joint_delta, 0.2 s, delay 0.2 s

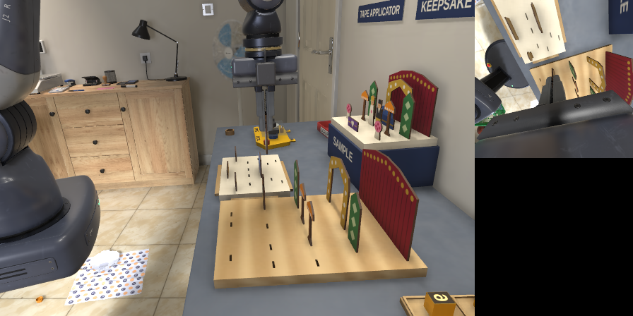R joints 7 31 81 -1 69 -79, 519 -56 170, -1 -2 -100, 96 -29 0, 2. Torso joints 462. Base. Camera 312 -594 336, 25 89 -37, 95 -29 -7

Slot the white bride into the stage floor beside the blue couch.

R386516511504475613498 B500500500
